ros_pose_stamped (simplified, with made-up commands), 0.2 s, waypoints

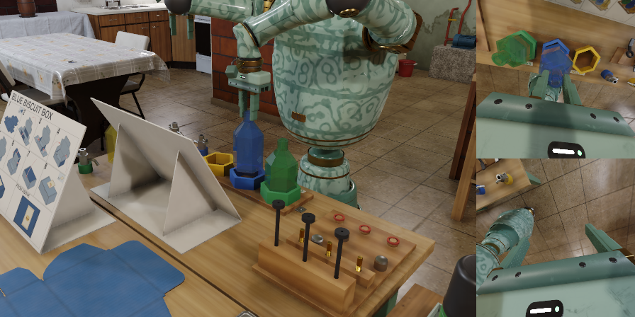R 210 -579 346, 0 0 -100, 0 -100 0, 110. L 386 31 221, 0 -1 -100, 10 -100 1, 28. Base. Camera 1096 867 590, -57 -71 -42, -78 63 1
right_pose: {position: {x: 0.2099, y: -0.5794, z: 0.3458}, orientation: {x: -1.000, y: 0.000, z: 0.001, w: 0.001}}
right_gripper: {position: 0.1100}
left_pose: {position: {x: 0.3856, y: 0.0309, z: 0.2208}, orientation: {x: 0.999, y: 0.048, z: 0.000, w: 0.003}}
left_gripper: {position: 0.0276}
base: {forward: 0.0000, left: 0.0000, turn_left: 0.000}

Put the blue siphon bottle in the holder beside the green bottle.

right_pose: {position: {x: 0.2099, y: -0.5793, z: 0.3458}, orientation: {x: -1.000, y: 0.000, z: 0.001, w: 0.001}}
left_pose: {position: {x: 0.3852, y: 0.0318, z: 0.2212}, orientation: {x: 0.999, y: 0.048, z: 0.000, w: 0.003}}
left_gripper: {position: 0.0000}
base: {forward: 0.0001, left: 0.0000, turn_left: 0.000}
